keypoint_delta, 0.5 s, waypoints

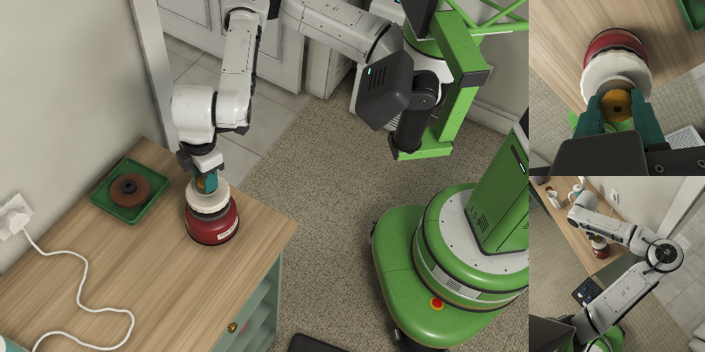R -125 897 610, 0 100 0, -57 0 82, 33. Base. Camera 1080, 0 82 57, 100 0 0

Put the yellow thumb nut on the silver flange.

R501500500458501527541501474 B500500500
